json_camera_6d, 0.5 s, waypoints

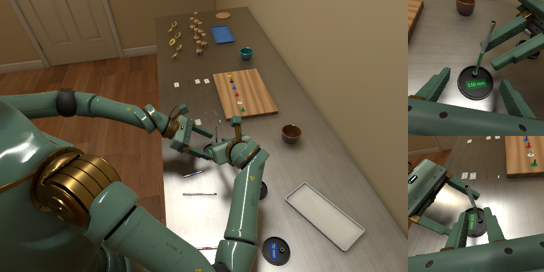R 48 22 847, -31 -16 94, 91 -33 25, 27. L 13 31 886, 87 40 29, -10 72 -69, 85. Camera 691, -6 -69 -72
{"right": {"position": [0.048, 0.022, 0.847], "rotation": [-0.270, -0.931, -0.248, 0.910, -0.330, 0.249], "gripper": 0.027}, "left": {"position": [0.013, 0.031, 0.886], "rotation": [0.481, -0.571, -0.666, -0.099, 0.719, -0.688], "gripper": 0.085}}

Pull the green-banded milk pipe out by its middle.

{"right": {"position": [0.043, 0.018, 0.862], "rotation": [-0.264, -0.932, -0.247, 0.915, -0.324, 0.243], "gripper": 0.022}, "left": {"position": [0.028, 0.045, 0.893], "rotation": [0.479, -0.571, -0.667, -0.097, 0.720, -0.687], "gripper": 0.085}}
